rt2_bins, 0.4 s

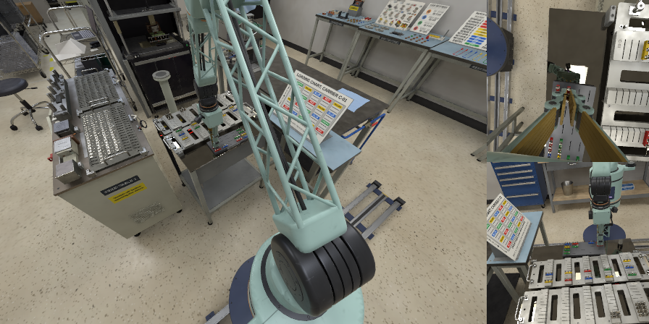R 759 -121 50, 0 0 -100, 100 0 0, 6. Camera 43 167 795, 53 -36 -77, -56 -83 0

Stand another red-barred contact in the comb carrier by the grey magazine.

0 135 129 159 128 128 129 255
